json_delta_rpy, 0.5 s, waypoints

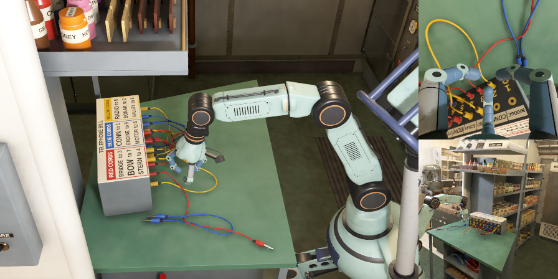R 555 -3 105, 19 1 -98, 80 58 16, 28, tips 0 -22 133, 19 11 133, -19 11 133. Base. Camera 534 1001 1112, -4 -76 -65, -100 4 2

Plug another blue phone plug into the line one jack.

{"arm": {"position": {"x": -34.6, "y": 67.1, "z": -28.3}, "rotation": {"roll": -0.3, "pitch": 8.9, "yaw": -1.5}, "index": {"index_x": 0.2, "index_y": 0.0, "index_z": -0.1}, "middle": {"middle_x": 0.5, "middle_y": 0.5, "middle_z": 0.0}}, "base": {"forward": 0.1, "left": 0.0, "turn_left": 0.0}}
